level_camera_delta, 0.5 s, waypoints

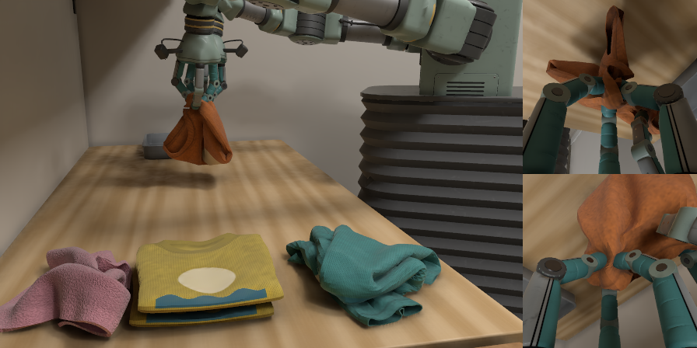R -137 107 1145, -11 97 -21, -82 -21 -54, 6, tips 0 -12 144, 9 5 144, -9 4 144. L -141 106 1062, -10 98 17, -95 -14 27, 6, tips 0 11 143, 11 -3 143, -9 -7 143. Base. Camera 289, 0 24 97, 100 0 0

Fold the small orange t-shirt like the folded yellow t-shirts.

R495502501501493501494t500510495i487492491m513493492 L500503501501493500514t500479486i470514475m528518475 B500500500
